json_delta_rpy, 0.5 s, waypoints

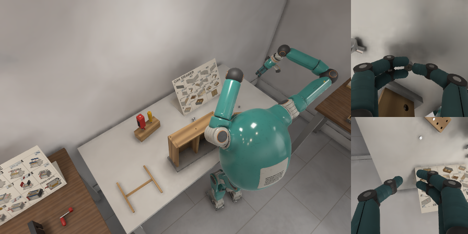R 418 -334 310, 27 23 -94, -32 94 14, 24, tips 0 -21 146, 12 21 147, -12 20 147. L 295 20 39, 0 1 -100, -68 -73 -1, 5, tips 0 13 129, 12 -9 130, -12 -9 130. Base. Camera -459 662 1403, 56 -22 -80, -39 -92 -2

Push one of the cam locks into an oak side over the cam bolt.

{"right": {"position": {"x": -0.1, "y": -0.1, "z": 0.1}, "thumb": {"thumb_x": 0.0, "thumb_y": 0.1, "thumb_z": 0.0}, "index": {"index_x": 0.0, "index_y": -0.2, "index_z": -0.2}, "middle": {"middle_x": 0.0, "middle_y": 0.3, "middle_z": 0.1}}, "left": {"position": {"x": 6.4, "y": -15.1, "z": 55.3}, "rotation": {"roll": -0.1, "pitch": -0.7, "yaw": 0.0}, "grip": 0.01, "thumb": {"thumb_x": 0.0, "thumb_y": -1.4, "thumb_z": -0.9}, "index": {"index_x": 0.0, "index_y": 1.6, "index_z": -0.6}, "middle": {"middle_x": 0.0, "middle_y": 1.3, "middle_z": -0.8}}}
